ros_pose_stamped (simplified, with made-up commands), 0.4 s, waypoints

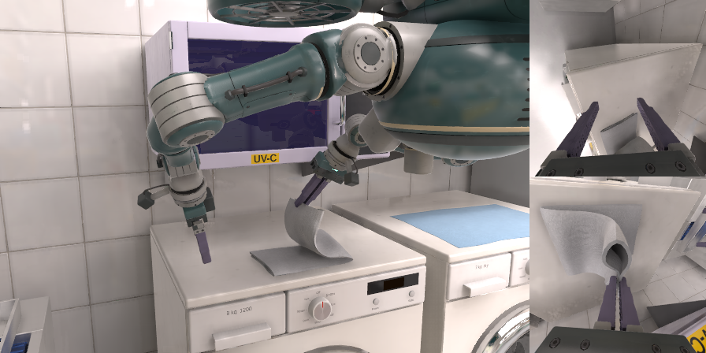R 395 87 137, 50 36 -79, 0 91 42, 5. L 341 349 90, 45 -24 -86, 88 0 47, 71. Camera -519 545 394, 91 -36 -18, -37 -93 -1
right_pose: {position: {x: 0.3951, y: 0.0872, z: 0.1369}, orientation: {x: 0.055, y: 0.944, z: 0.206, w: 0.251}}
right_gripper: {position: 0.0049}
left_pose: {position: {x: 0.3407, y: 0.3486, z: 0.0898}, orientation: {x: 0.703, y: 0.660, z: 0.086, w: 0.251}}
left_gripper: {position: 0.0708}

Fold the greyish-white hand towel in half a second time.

right_pose: {position: {x: 0.4040, y: 0.1382, z: 0.0758}, orientation: {x: 0.057, y: 0.941, z: 0.217, w: 0.253}}
right_gripper: {position: 0.0000}
left_pose: {position: {x: 0.3403, y: 0.3485, z: 0.0895}, orientation: {x: 0.702, y: 0.660, z: 0.086, w: 0.251}}
